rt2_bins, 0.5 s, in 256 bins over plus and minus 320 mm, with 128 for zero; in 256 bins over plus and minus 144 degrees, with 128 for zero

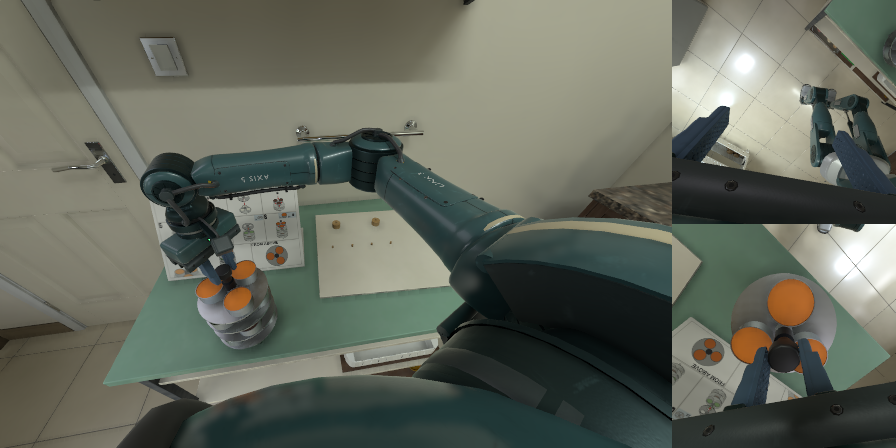R 456 -15 225, 0 0 -100, -48 87 0, 30. L 277 401 502, 0 0 -100, 0 -100 0, 110. Base. Head -34 41. Camera 99 -47 595, 62 -42 -66, -56 -83 0

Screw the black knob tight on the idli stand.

0 128 128 128 128 128 75 255 128 128 128 128 128 128 0 128 128 128 128 128
